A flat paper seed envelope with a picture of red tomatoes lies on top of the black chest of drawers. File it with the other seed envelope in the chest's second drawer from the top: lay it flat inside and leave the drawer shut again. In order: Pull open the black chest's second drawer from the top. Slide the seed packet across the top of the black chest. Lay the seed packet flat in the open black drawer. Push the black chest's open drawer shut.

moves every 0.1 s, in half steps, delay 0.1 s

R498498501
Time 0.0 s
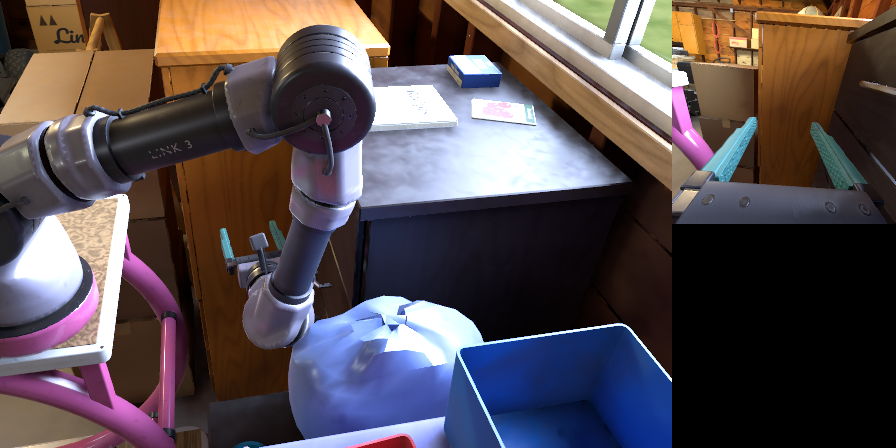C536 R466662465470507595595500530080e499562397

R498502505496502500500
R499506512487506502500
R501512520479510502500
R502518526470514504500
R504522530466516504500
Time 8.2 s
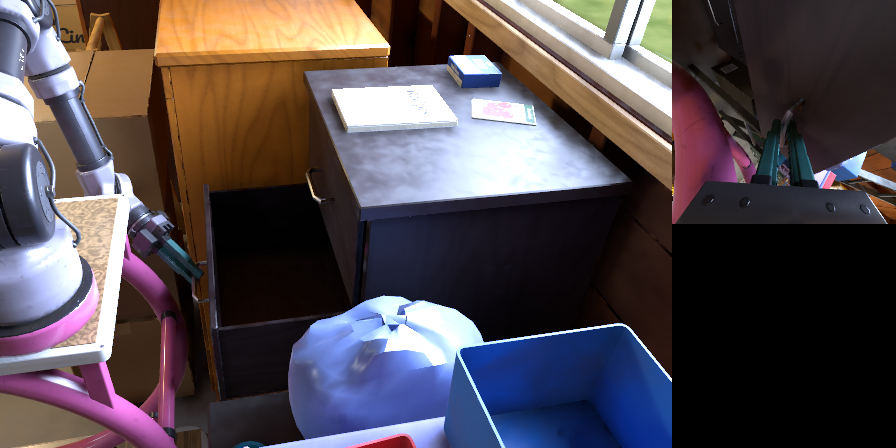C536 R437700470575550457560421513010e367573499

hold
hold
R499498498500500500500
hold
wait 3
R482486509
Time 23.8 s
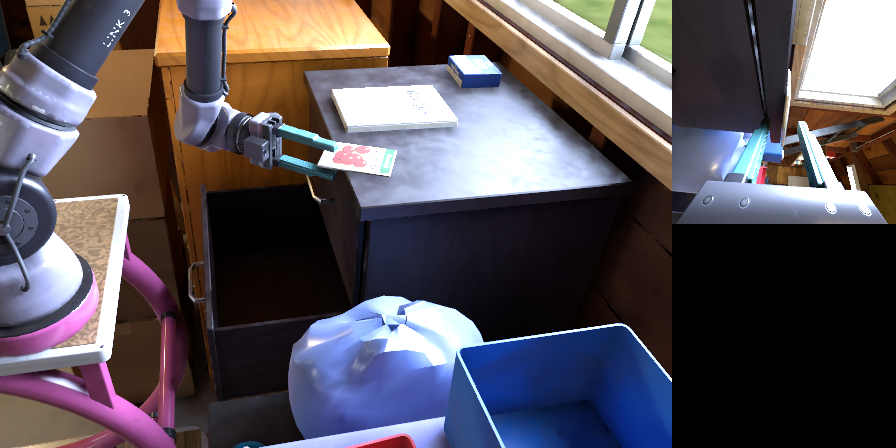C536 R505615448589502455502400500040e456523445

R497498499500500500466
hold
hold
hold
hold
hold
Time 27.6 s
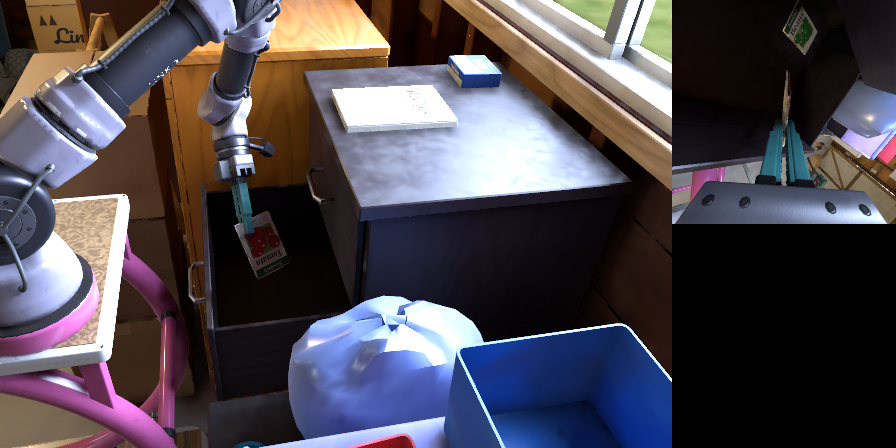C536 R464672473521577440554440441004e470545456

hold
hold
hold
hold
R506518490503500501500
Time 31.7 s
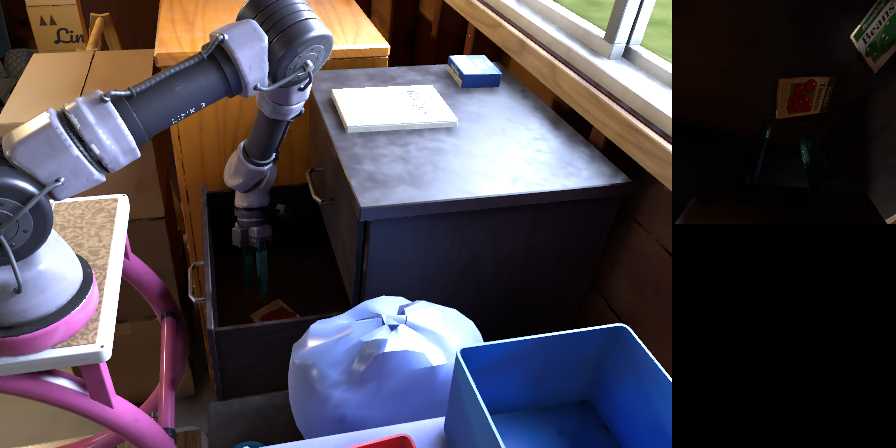C536 R467708473505591459563465430038e485568454

R498388514496494491462e461410488
R488388511496492488500e448410495
R474390511495490487500e437410500
R458394505495490485500e428414507
R444406504494488483500e420422514
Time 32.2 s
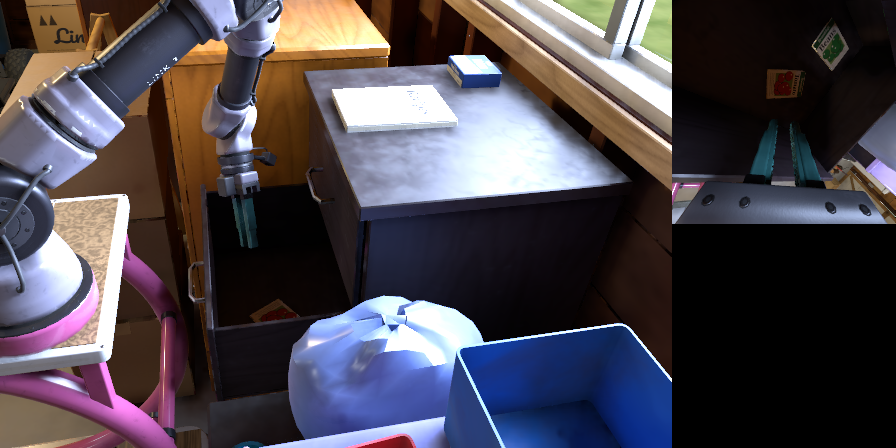C536 R463679476517589458563457436002e473544452

R426422499495486482500e414436525
R411444498495486480500e412454540
R403478498494486479500e413484564
R401512498492486479500e416516587
R414546498493488481500e427550604
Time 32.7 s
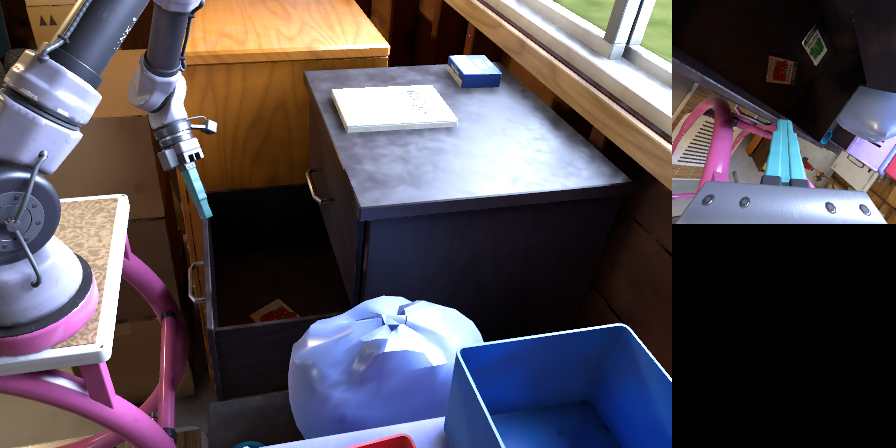C536 R442665476538582457562443446000e451530460

R434566502495488480500e434572605
R463570507495490482500e451578590
R495560512496492488500
R523538511497494495500
R541516511498496496500
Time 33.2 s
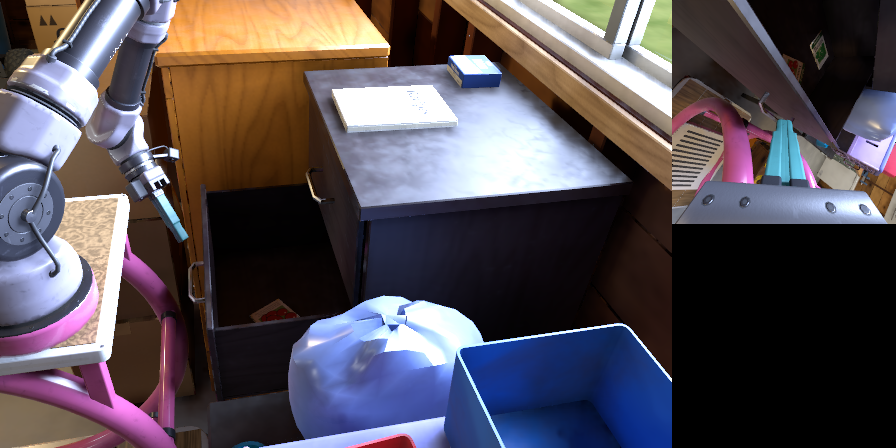C536 R432681478553574457558432454000e436546483

R559502511500494496500
R572498513499490494500e531504487
R593498516496482491500e538508486
R613498519492476488500e537512488
R623498521493472486500e535512489
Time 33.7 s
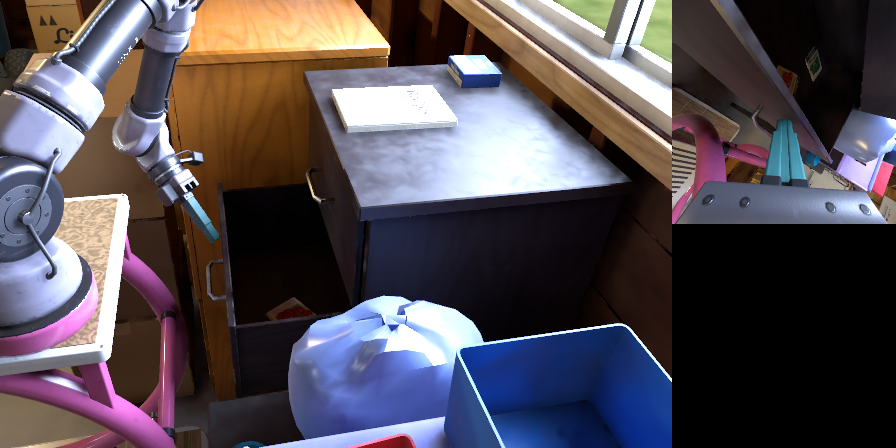C536 R447682481559571460558429460000e442549482

R625498522493470486500e537514488
R625498522492470484500e538516487
R623498523494470483500e540520486
R618498521496472484500e541518484
R611498520495476487500e540518482
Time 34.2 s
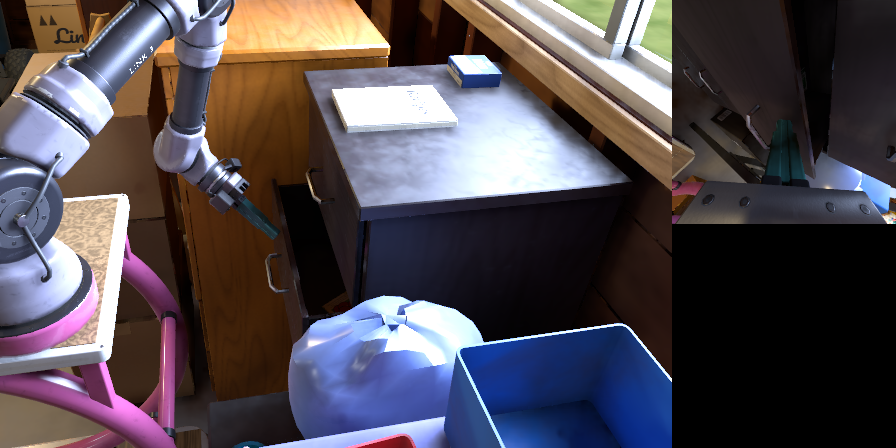C536 R480683487577559475556419481000e451553479

R587498517497484490500e534514483
R562498511e526508485
R538496508e517504489
R522496504
R513496503
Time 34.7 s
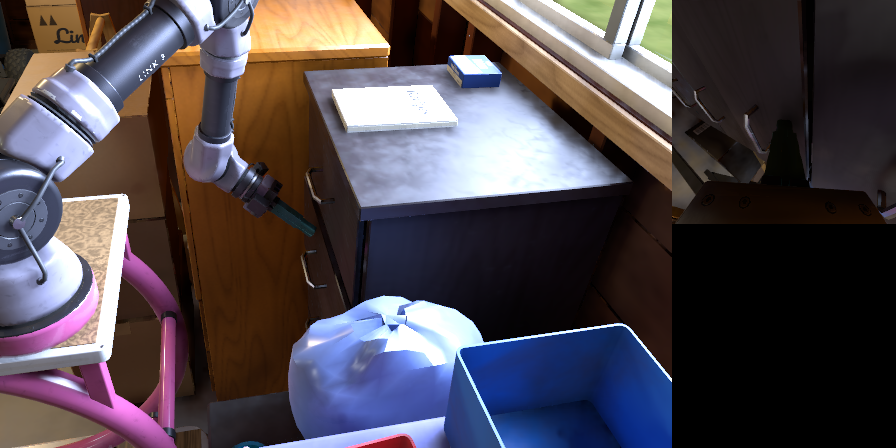C536 R496683490581555481553416487000e458555476

R513496503
hold
R510496502
R510496502
hold
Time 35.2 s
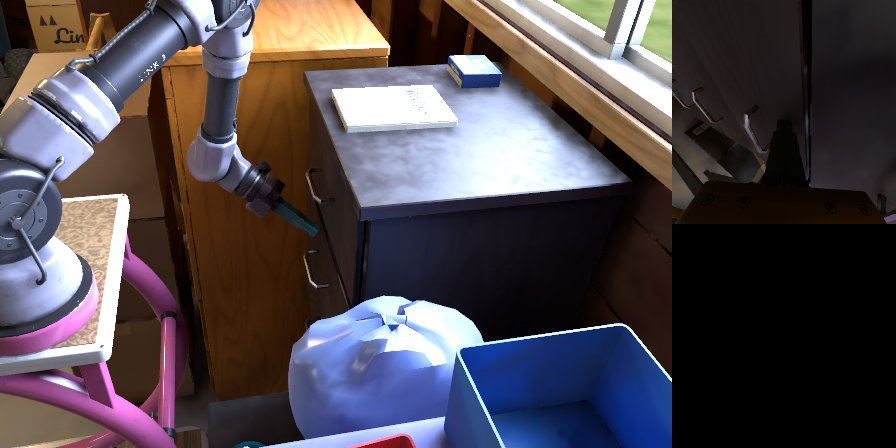C536 R497683490581555481553416487000e459555475

R510496502
R510496502
hold
hold
hold
R485496496
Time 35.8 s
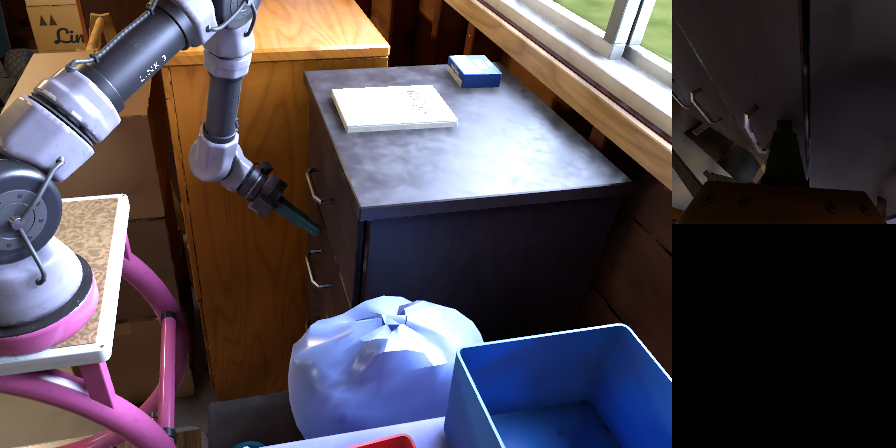C536 R498683490581555481553416487000e460556475

R458492492499500498540
R426478486500500500540e462480517
R410462481500500500540e451466514
R406454478500500500540e443458511
R410454481500500500540e440458510
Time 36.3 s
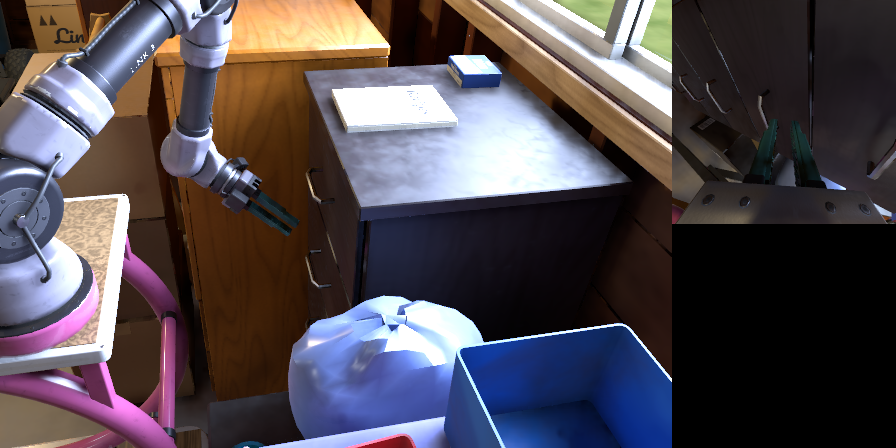C536 R483678487582555481553416488034e452551478

R428462485500500500540e450466507
R447472489e464476505
R474484493
R489494496
R499498498
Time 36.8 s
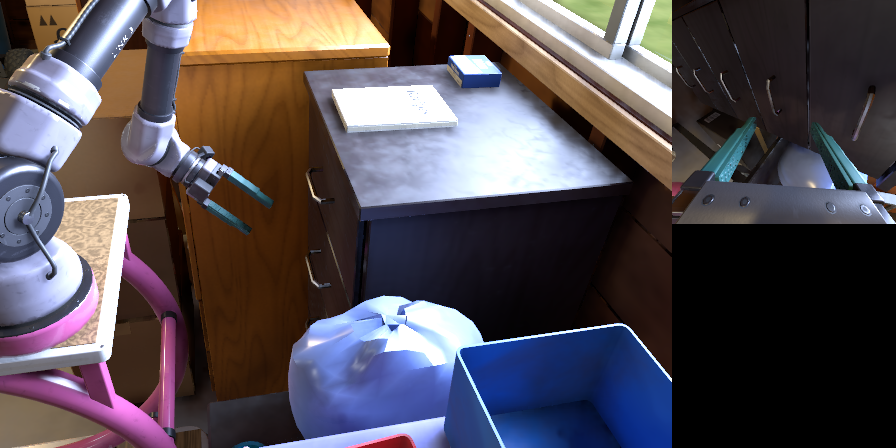C536 R469671484582555482553416488080e441543479

hold
hold
hold
hold
hold
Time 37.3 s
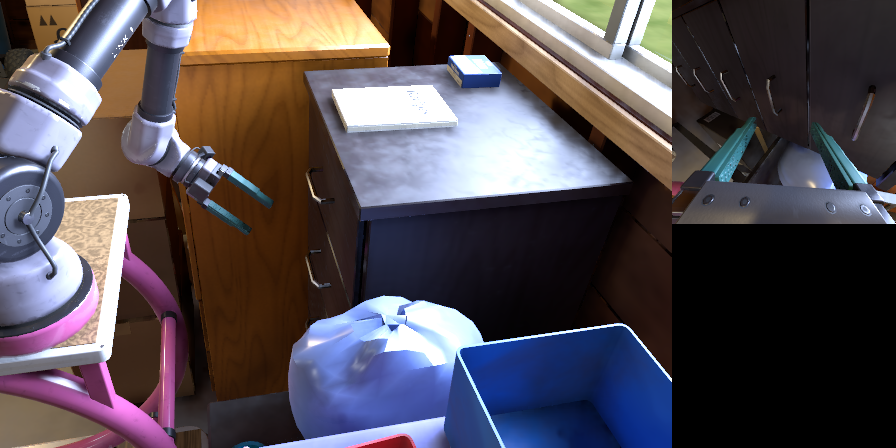C536 R469671484582555481553416488080e441543479

hold
hold
hold
hold
hold
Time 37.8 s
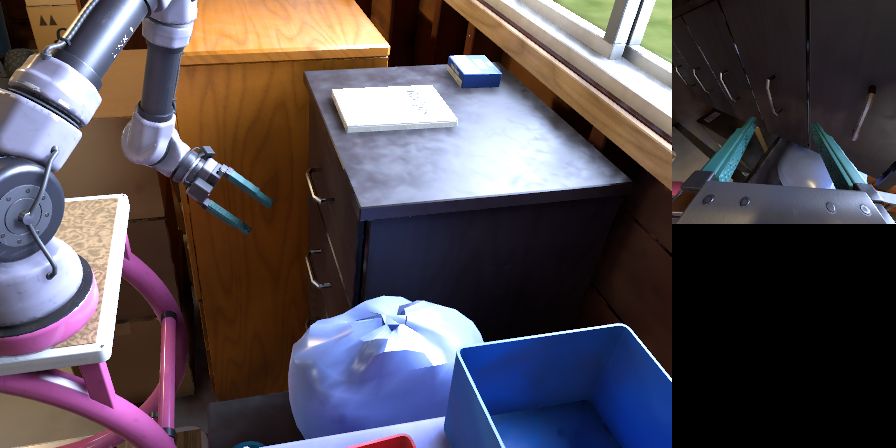C536 R469671484582555481553416488080e441543479

done
